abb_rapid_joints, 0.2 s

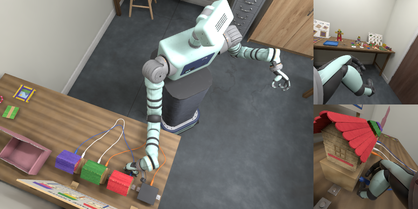R joints 33 15 37 90 3 -129 150, 436 -576 34, 32 -31 -89, -77 -64 -5, 10, tips 14 23 90, 14 55 92, 5 37 60. L joints -2 31 36 139 74 -86 95, 420 377 201, 60 -60 -53, -71 -71 0, 17, tips 14 -19 90, 14 -60 92, 5 -37 63. Torso joints 223. Base. Camera 560 -477 1210, -34 18 -92, 45 89 0
T_ROB_R: MoveAbsJ [33.3,15.0,36.8,89.6,2.5,-128.6,150.5], vmax, fine, tool0;
T_ROB_R: g_MoveTo 10.3;
T_ROB_R: Set_thumb [14.2,23.0,90.3];
T_ROB_R: Set_index [14.4,55.0,92.0];
T_ROB_R: Set_middle [5.4,36.7,60.0];
T_ROB_L: MoveAbsJ [-1.8,31.2,36.4,138.6,74.4,-86.1,95.1], vmax, fine, tool0;
T_ROB_L: g_MoveTo 17.0;
T_ROB_L: Set_thumb [14.0,-18.8,90.4];
T_ROB_L: Set_index [13.9,-59.8,91.6];
T_ROB_L: Set_middle [4.9,-37.0,62.9];
Set_torso [222.8];
Set_base [0.0,0.0,0.0];

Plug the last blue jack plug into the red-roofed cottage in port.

T_ROB_R: MoveAbsJ [30.3,14.1,34.9,93.1,1.6,-125.8,151.5], vmax, fine, tool0;
T_ROB_R: g_MoveTo 9.3;
T_ROB_R: Set_thumb [14.4,23.6,90.2];
T_ROB_R: Set_index [14.4,55.1,92.2];
T_ROB_R: Set_middle [5.4,36.7,61.4];
T_ROB_L: g_MoveTo 17.3;
T_ROB_L: Set_thumb [14.0,-18.1,90.6];
T_ROB_L: Set_index [14.0,-59.9,91.4];
T_ROB_L: Set_middle [5.4,-36.9,63.6];
Set_base [0.1,0.2,0.0];
